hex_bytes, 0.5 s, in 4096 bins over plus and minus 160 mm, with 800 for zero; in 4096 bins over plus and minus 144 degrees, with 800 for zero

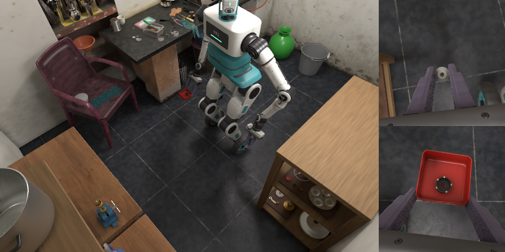R -87 1613 1645, -39 88 -28, -58 0 82, 90. L 339 1623 1069, -30 92 -25, -64 0 77, 25. Base. Camera 2040, -4 79 62, 100 5 0

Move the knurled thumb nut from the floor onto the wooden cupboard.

800800800800800800529800800800800800800FFDF81804805
